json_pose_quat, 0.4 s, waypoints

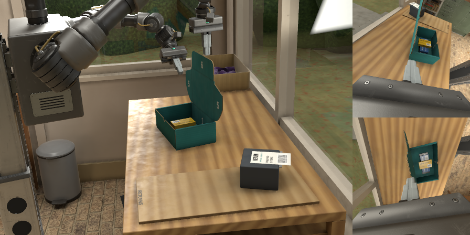R 603 -33 324, 0 0 -100, -100 -1 0, 0. L 596 244 182, 1 -82 -57, -100 -1 0, 0. Base. Camera 5 -1458 697, 29 88 -37, 94 -33 -6
{"right": {"position": [0.603, -0.033, 0.324], "rotation": [0.001, -0.711, 0.703, 0.000], "gripper": 0.000}, "left": {"position": [0.596, 0.244, 0.182], "rotation": [0.325, 0.629, -0.625, 0.328], "gripper": 0.000}, "base": [0.000, 0.000, 0.000]}

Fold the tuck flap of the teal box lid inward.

{"right": {"position": [0.595, -0.034, 0.309], "rotation": [0.000, -0.712, 0.703, -0.002]}, "base": [0.000, 0.000, -0.001]}
